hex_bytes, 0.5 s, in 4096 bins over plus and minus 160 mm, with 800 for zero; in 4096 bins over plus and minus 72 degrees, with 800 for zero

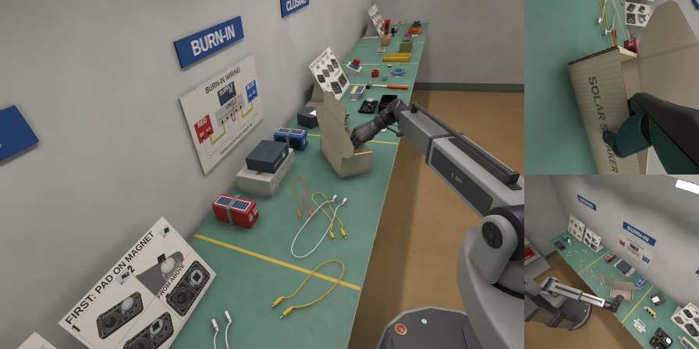R 332 723 1149, -25 82 51, -90 0 -44, 0, tips 17 44 121, 23 57 122, 4 53 123, -12 50 118, -27 54 107. Base. Camera 785, -9 58 81, 99 15 0

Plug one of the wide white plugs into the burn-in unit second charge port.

7E97B079B84E80086EFFF800800800800800800800800800800800800800800800800800800
